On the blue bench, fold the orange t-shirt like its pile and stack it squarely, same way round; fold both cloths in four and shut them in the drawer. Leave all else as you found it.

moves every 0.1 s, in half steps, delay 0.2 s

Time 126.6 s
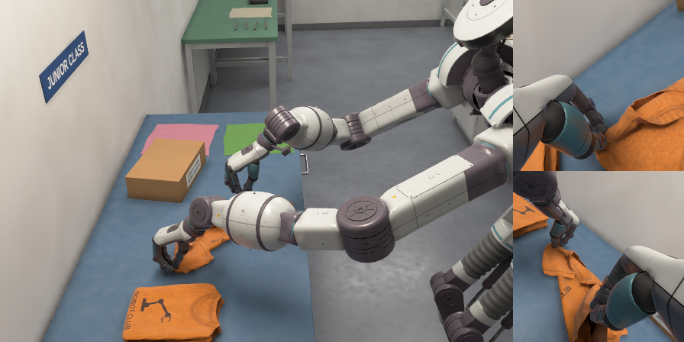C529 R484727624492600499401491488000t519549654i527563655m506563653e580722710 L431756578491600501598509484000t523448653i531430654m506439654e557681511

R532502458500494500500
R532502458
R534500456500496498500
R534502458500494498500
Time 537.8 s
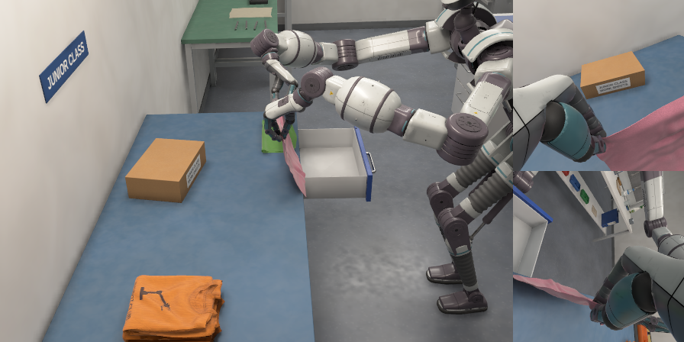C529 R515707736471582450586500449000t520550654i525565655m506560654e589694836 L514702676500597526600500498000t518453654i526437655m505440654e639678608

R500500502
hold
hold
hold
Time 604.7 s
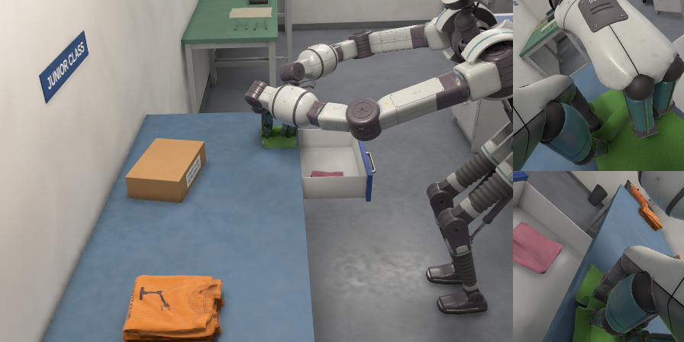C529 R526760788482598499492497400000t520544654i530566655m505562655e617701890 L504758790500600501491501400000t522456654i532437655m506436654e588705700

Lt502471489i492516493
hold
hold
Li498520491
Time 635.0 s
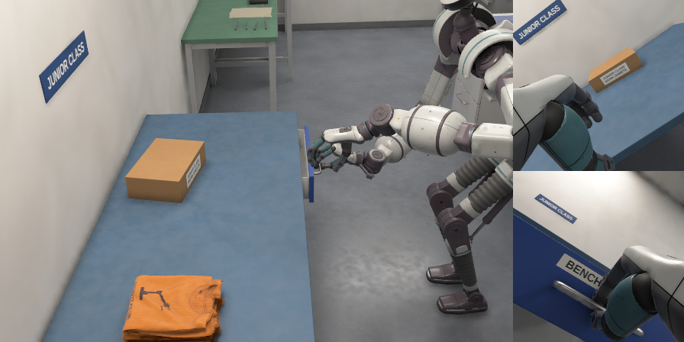C529 R555790776409542501458409500000t520542652i529557651m507556651e693777860 L552729670466594503594534491059t521482654i530402655m506402655e683675591

R482488496
hold
hold
hold
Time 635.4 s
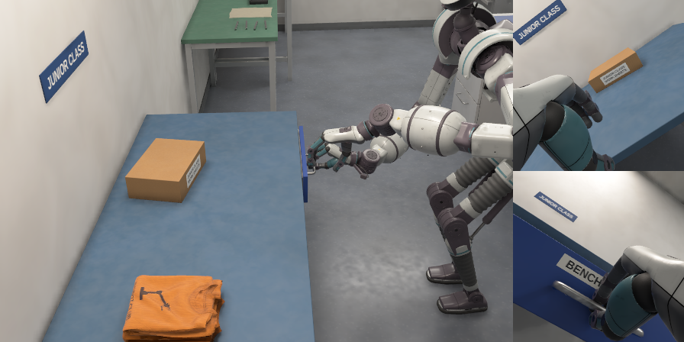C529 R549790776409542501458409500000t520542652i529557651m507556651e689777859 L552729670466594503594534491059t521482654i530402655m506402655e683675591

R500488496
R496488496
R492488496
R490488496
R490488496
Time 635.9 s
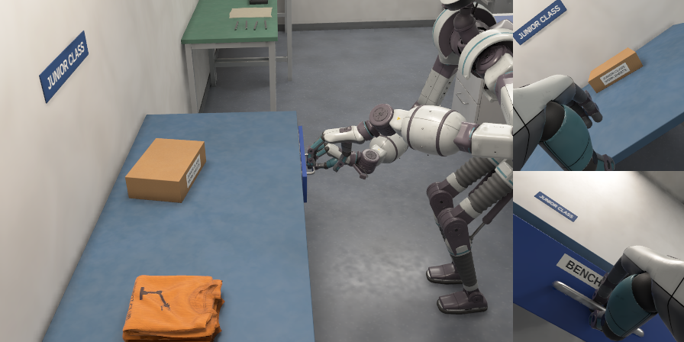C529 R548790776409542501458409500000t520542652i529557651m507556651e688777858 L552729670466594503594534491059t521482654i530402655m506402655e683675591

R490488496
R490490496
R490490496
R492490496
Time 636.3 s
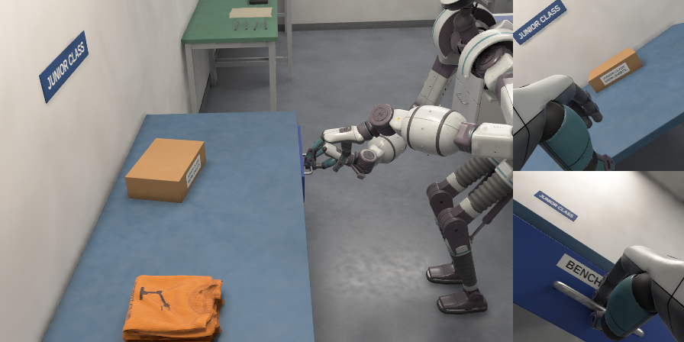C529 R546790776409542501458409500000t520542652i529557651m507556651e686777858 L552729670466594503594534491059t521482654i530402655m506402655e683675591

R492490496
R494490496
R496490496
hold
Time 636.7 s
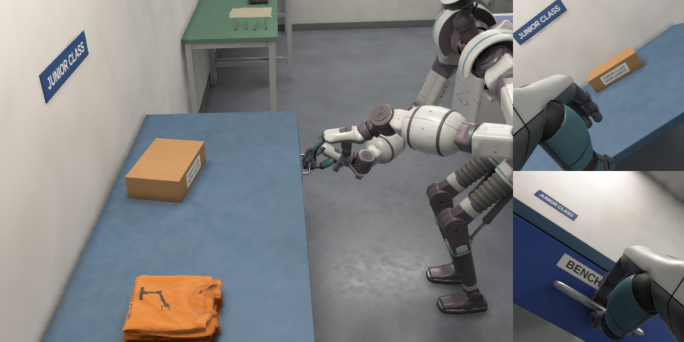C529 R544790776409542501458409500000t520542652i529557651m507556651e685777857 L552729670466594503594534491059t521482654i530402655m506402655e683675591

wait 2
R500490496
R498490496
R496490496
R494490496
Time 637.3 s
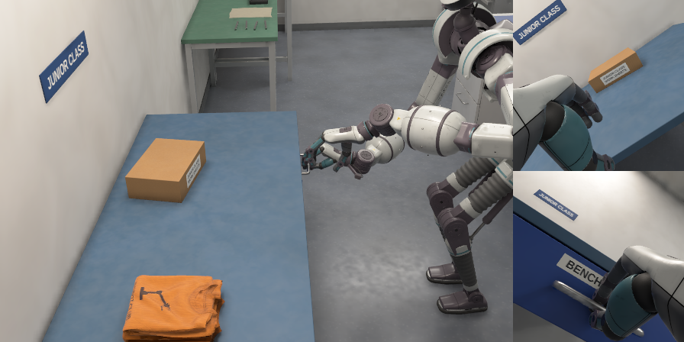C529 R544790776409542501458409500000t520542652i529557651m507556651e685777857 L552729670466594503594534491059t521482654i530402655m506402655e683675591

R494490496
R494490496
hold
R496490496
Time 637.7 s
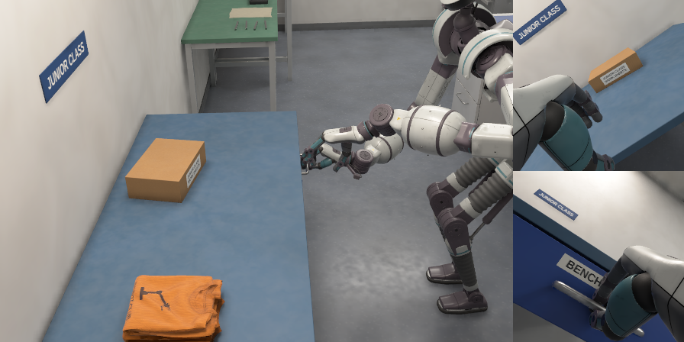C529 R543790776409542501458409500000t520542652i529557651m507556651e684777857 L552729670466594503594534491059t521482654i530402655m506402655e683675591

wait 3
R498488496t502512497i500497499 Lt500502500i500498500m500498500
R500488496t500501500i500501500 Lt500506500i500494500m500495500
Rt500500499m500501500 Lt500509500i500491500m500491500
R504492498t501502499i500502500 Lt500511500i500490500m500489500
Rt501504499i500502500m500502500 Lt500511500i500490500m500489500
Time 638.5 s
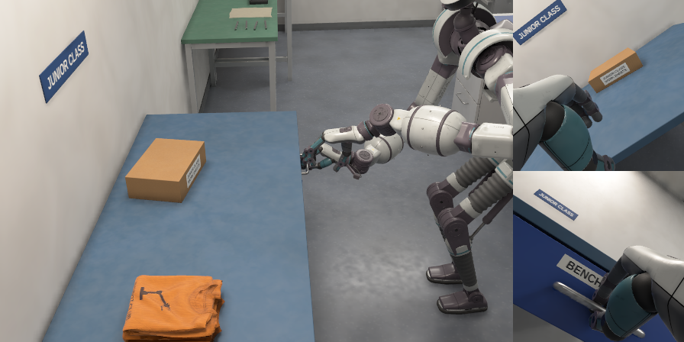C529 R542789776409541501459409500000t519537653i529556650m507555651e683777856 L552729670466594503594534491066t521485654i530399655m506399655e683675591

R508500498i500502500m500502500
Rt502502499i500506501m500506501
R510498500t503498499i500516503m500513502
R508498500t503493499i500518503m500519502
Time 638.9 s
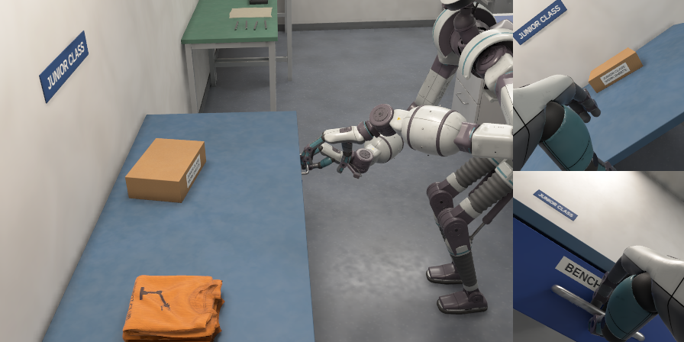C529 R543789776409542501458409501003t519535653i529559650m507558651e684777856 L552729670466594503594534491089t521497654i530388655m505387655e683675591

R506500500t502489500i500519503m499522503
R506500500t501487500i501517502m499515502
R508502500t500489500i501516501m499516501
R510500500t499490500i500514500m500514500
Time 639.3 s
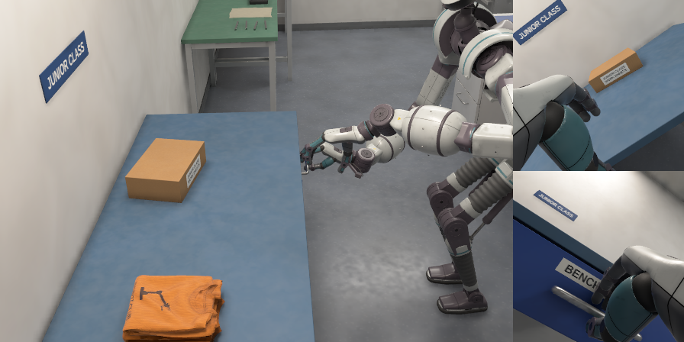C529 R544789776409542501458409501027t522529653i529577654m507576653e685777857 L552729670466594503594534491090t521498654i530387655m505387655e683675591

R512498500t499490500i500513499m500515500
R514498500t500489501i500512500m500513501
R520498500t500489500i500511500m500512500
R526496500t500489500i500511500m500511500e514498512
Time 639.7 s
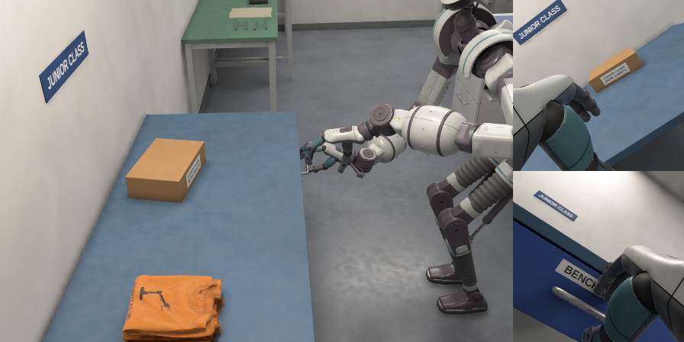C529 R546788776409542501458409501063t521514653i530597654m506597654e687777857 L552729670466594503594534491090t521498654i530387655m505387655e683675591

R532494500t500490500i500510500m500510500e518496514
R538490502t500494500m500507500e524496514
R544486502t500498500
R552484500t500502500
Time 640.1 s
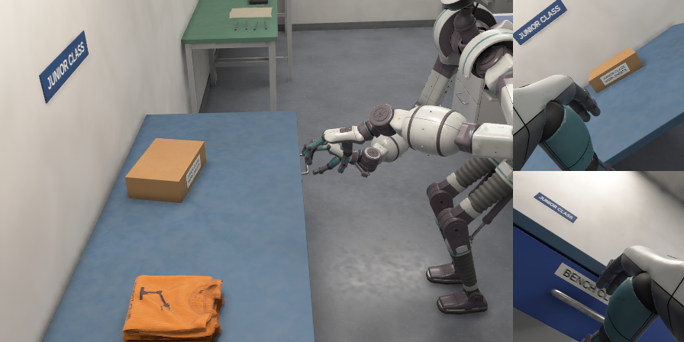C529 R551788775409542501458409501087t521502653i530610654m506609655e690777859 L552729670466594503594534491090t521498654i530387655m505387655e683675591

R558480499
R564480499t500503500
R564478499
R566478499
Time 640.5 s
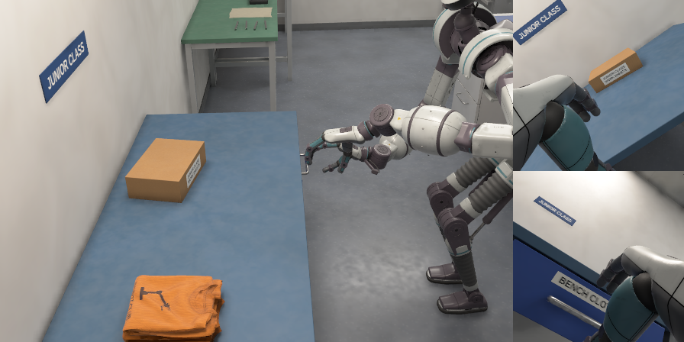C529 R564784775409542501458409501092t521501653i530613655m506613654e700776863 L552729670466594503594534491090t521498654i530387655m505387655e683675591

R564478499e540490520
R560480499e534490520
R552480500
R540486500
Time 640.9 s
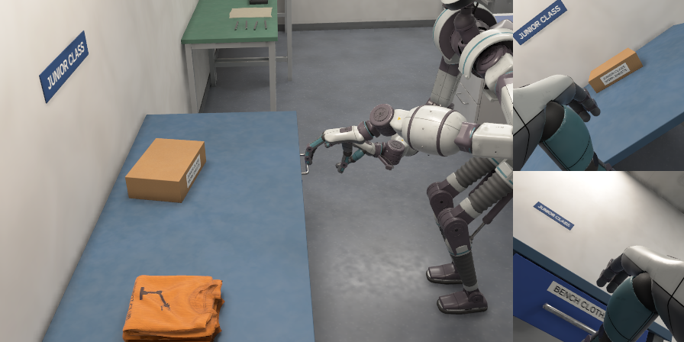C529 R576780775409542501458409501090t521502653i530613655m506613654e707774866 L552729670466594503594534491090t521498654i530387655m505387655e683675591

R526488502
R514496500
hold
hold
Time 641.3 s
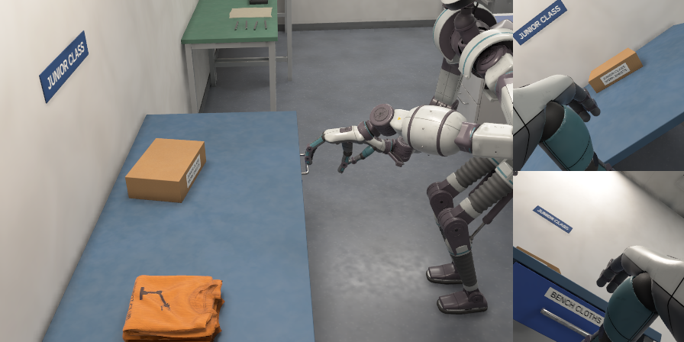C529 R585776775409542501458409501090t521502653i530613655m506613654e713773868 L552729670466594503594534491090t521498654i530387655m505387655e683675591

hold
hold
hold
hold
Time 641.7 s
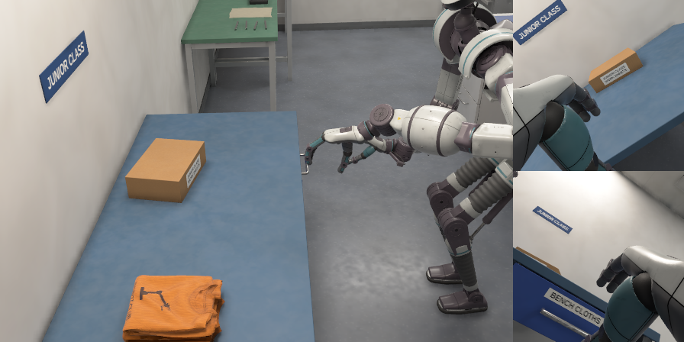C529 R586776775409542501458409501090t521502653i530613655m506613654e713773868 L552729670466594503594534491090t521498654i530387655m505387655e683675591

hold
hold
hold
hold
